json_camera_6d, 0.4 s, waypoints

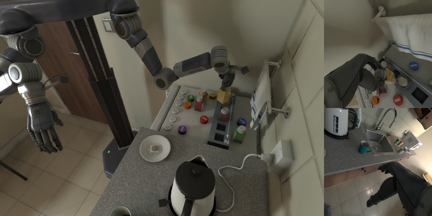R -379 101 628, 7 70 71, 32 66 -68, 96, tips 15 -12 123, 21 106 124, 4 106 125, -13 107 122, -28 104 102. L 323 -110 861, 6 71 70, -65 56 -51, 31, tips 15 -23 124, 24 -69 125, 7 -69 125, -10 -42 56, -22 -42 51. Base. Camera 791, -7 -70 -71
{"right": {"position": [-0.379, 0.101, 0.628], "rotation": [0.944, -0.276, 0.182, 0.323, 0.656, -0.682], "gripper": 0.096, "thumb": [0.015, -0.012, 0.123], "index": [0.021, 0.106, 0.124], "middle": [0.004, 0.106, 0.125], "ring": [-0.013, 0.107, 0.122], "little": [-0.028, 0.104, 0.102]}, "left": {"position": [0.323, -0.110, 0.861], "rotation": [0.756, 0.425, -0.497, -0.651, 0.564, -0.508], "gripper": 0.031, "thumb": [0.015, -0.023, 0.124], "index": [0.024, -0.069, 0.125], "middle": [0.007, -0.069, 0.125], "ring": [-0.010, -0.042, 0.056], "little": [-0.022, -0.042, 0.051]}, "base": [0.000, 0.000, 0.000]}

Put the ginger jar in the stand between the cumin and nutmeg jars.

{"right": {"position": [-0.378, 0.101, 0.628], "rotation": [0.944, -0.276, 0.182, 0.323, 0.656, -0.682], "gripper": 0.096, "thumb": [0.015, -0.012, 0.123], "index": [0.021, 0.106, 0.124], "middle": [0.004, 0.106, 0.125], "ring": [-0.013, 0.107, 0.122], "little": [-0.028, 0.104, 0.102]}, "left": {"position": [0.360, -0.087, 0.913], "rotation": [0.989, 0.043, -0.144, -0.131, 0.711, -0.691], "gripper": 0.017, "thumb": [0.017, -0.043, 0.119], "index": [0.023, -0.059, 0.123], "middle": [0.006, -0.060, 0.122], "ring": [-0.011, -0.042, 0.057], "little": [-0.021, -0.042, 0.051]}, "base": [0.000, 0.000, 0.000]}
